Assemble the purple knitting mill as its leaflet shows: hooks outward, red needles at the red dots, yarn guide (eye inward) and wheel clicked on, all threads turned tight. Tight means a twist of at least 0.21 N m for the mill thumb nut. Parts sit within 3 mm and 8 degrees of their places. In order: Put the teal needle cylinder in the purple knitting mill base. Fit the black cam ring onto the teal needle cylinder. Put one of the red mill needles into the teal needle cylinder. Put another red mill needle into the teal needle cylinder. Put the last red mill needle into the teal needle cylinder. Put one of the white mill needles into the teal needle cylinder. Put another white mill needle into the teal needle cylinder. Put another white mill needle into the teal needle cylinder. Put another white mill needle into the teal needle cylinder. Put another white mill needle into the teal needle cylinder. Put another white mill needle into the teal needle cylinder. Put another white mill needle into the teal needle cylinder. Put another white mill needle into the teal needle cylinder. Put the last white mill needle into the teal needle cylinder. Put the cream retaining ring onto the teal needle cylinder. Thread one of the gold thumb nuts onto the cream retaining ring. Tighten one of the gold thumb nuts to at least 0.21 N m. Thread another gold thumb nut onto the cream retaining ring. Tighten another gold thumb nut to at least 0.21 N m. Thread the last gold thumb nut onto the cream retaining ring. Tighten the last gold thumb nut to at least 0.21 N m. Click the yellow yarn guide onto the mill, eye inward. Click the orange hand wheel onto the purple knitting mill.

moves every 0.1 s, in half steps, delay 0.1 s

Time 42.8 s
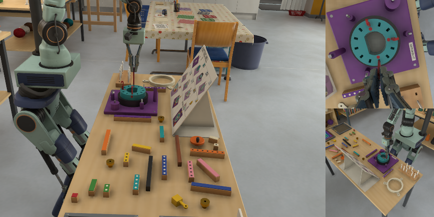C528 R473631602501600501400501500004e407503600

hold
R500502502
R500506502
R500512500
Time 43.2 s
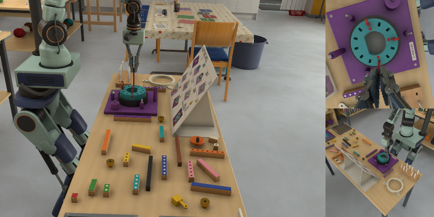C528 R473632603501600501400501499004e407503600

R500518500
R500528500
R500538500
R500544500
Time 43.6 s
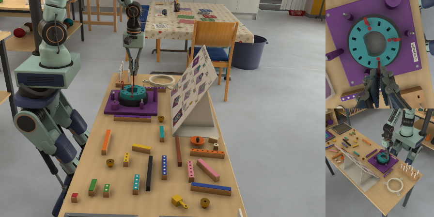C528 R473638603500600501400500499004e412504602

R500542500
R500526500
hold
hold
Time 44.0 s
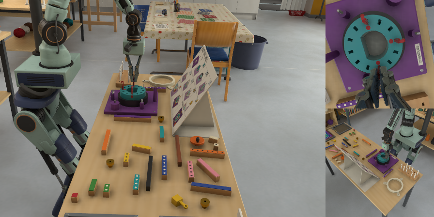C528 R473644603501600501400501499004e416506604

R500500500500500500510
R500500500500500500504
hold
hold
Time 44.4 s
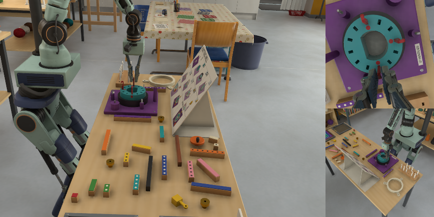C528 R473644603501600501400501499010e416506604

R500496500
R500480500
R500462504
R495450522
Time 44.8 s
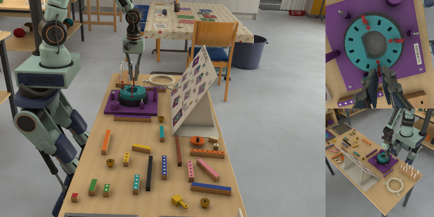C528 R473639603501600501400501499010e413505603

R489452545500500500510
R481474570
R478500584
R477514592498500502500
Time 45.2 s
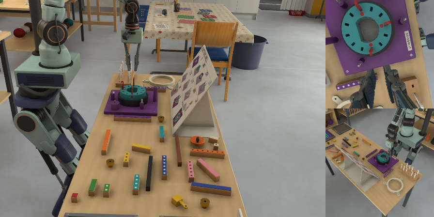C528 R469633617501600501400501499020e406503603

R475518592
R475522592
R478528586e511512546
R484544563
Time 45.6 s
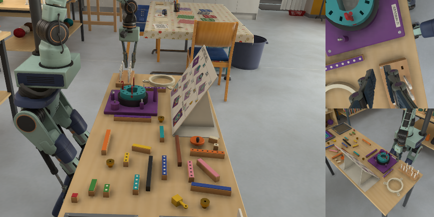C528 R463639638501600499400501499020e408505612

R491560537
R496558514
R498544504
R498524500
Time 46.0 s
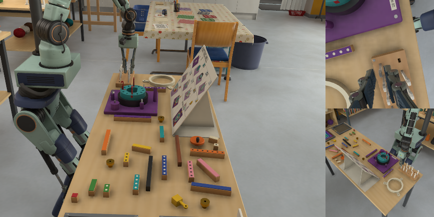C528 R462650641500600500400500499020e414509620

hold
hold
hold
R500500500500500500480
hold
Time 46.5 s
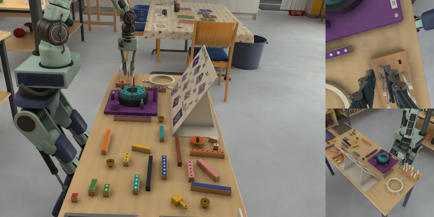C528 R462651641500600500400500499020e415510620

hold
hold
hold
hold
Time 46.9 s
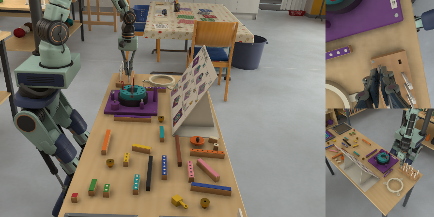C528 R462651641500600500400500499004e415510620

R500496500
R502474500
R502450496500498500500
R507426479500492500500
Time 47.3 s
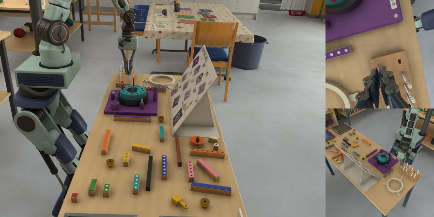C528 R462647641500600500400500499004e412508617

R511416457500484500500
R516420433500480500500
R522434418498480502500
R525444406498480502500
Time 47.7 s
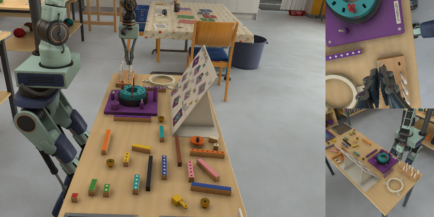C528 R465630630501600501401501487004e403502604

R526454400498480500500
R527464396498478500500
R529476397498478500500
R531492395498478502500
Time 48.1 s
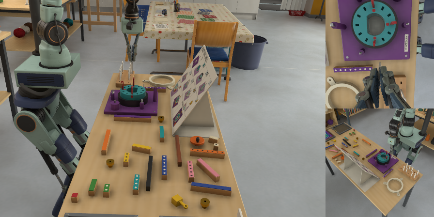C528 R471621609501600501404501472004e399501596

R529508395498480500500
R526526398498480500500
R523536406498480500500
R520546432498482500500
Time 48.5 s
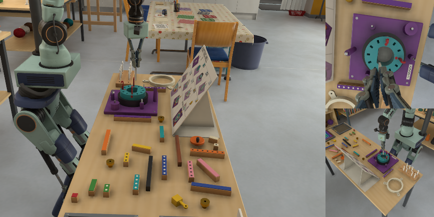C528 R477624586500600500410500457004e408503596

R511546461498486498500
R504530484498492498500
R500510496
hold
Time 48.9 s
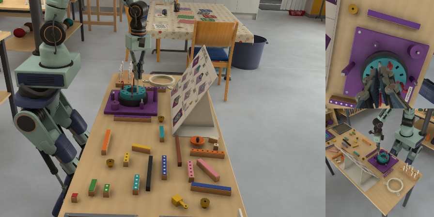C528 R479631579501600500414501450004e414505597

hold
R500504500
R500508500
R500512500
